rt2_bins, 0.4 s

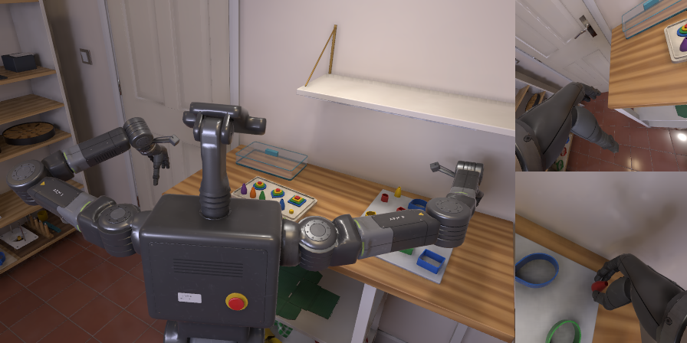R 467 -757 48, 0 0 -100, 77 -64 0, 16, tips 15 30 124, 24 61 125, 7 62 125, -10 41 57, -21 40 52. L 447 270 136, 0 0 -100, -100 0 0, 96, tips 15 12 123, 21 -106 124, 4 -106 125, -13 -107 122, -28 -104 102. Base. Camera -617 -130 758, 87 5 -49, 8 -100 2

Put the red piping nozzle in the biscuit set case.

0 129 157 157 127 129 128 250 128 128 128 128 128 128 128 128 128 128 128 128 128 129 127 128 128 128 128 128 128 0 128 128 128 128 128 128 128 128 128 128 128 128 128 128 128 128 128 128
